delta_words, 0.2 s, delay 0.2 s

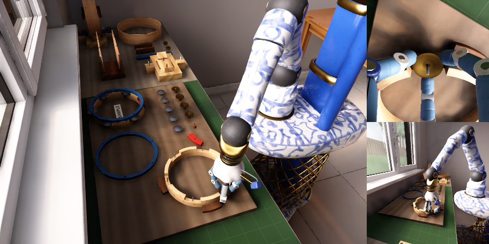R 137 708 482, 0 100 0, -96 0 -27, 33, tips 0 -24 147, 21 12 146, -21 12 146. Base. Camera 758, 1 67 75, 100 -1 0

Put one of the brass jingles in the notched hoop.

R up 4 tipaway 0 open 4t500498500i502501500m499501500 B500500500
